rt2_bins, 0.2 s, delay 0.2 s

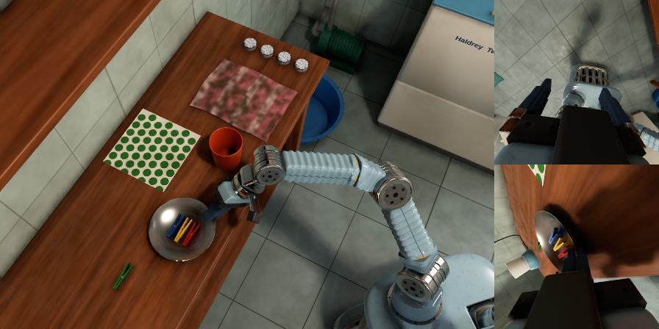R 599 -480 25, 69 9 -72, -71 -11 -70, 6. L 424 202 86, 0 0 -100, 0 -100 0, 94. Camera 633 -55 1144, -13 -43 -89, -96 29 0

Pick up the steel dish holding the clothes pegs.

0 119 122 146 125 127 116 254 128 128 128 128 128 128 0
